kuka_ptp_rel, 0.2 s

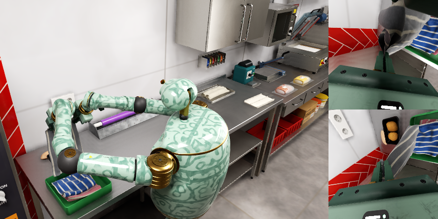R joints 87 -2 -63 73 78 -126 32, 594 19 378, 67 -10 -73, -68 31 -67, 8. L joints 99 29 -81 80 -135 82 98, 644 125 380, 64 -18 -75, -68 31 -66, 4. Torso joints 497. Base. Camera -272 945 1105, 33 -81 -48, -92 -39 3

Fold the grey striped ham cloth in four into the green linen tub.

R: GRIP(4.6)
L: GRIP(5.9)
